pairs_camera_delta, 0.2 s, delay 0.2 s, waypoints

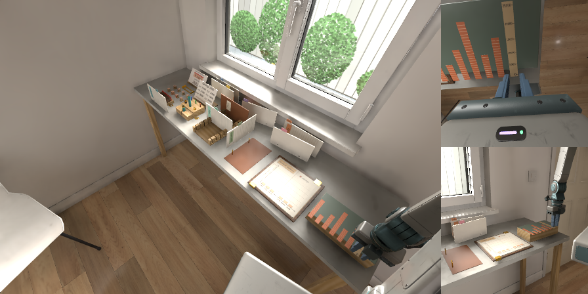R 444 336 643, 0 67 74, 67 55 -49, 22. Base. Camera 1540, 0 -67 -74

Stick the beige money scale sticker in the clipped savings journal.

position x=+0 y=+4 z=+4 rotation rx=+0.1 ry=+0.5 rz=+0.2
